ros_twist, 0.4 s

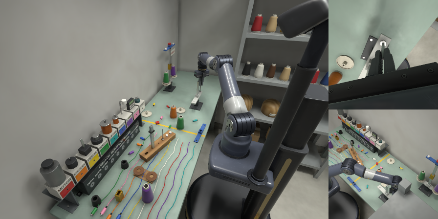R 388 -541 164, -1 0 -100, -72 -69 1, 7. Base. Camera 125 785 830, 34 -75 -57, -92 -40 -2

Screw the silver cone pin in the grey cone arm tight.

twist: {linear: {x: -0.001, y: 0.001, z: -0.002}, angular: {x: 0.00, y: -0.01, z: -0.01}}
gripper: {position: 0.022}
cmd_vel: {linear: {x: 0.000, y: 0.000}, angular: {z: 0.000}}
